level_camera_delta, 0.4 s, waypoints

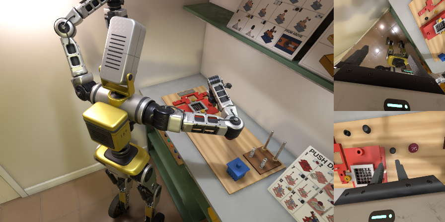R 302 801 943, 25 96 15, 53 0 -84, 32. L -259 420 1111, 0 100 0, 89 0 -46, 110. Base. Camera 987, 0 66 75, 100 0 0

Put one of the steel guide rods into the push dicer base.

R500500500500500500500 L500500500 B500500418
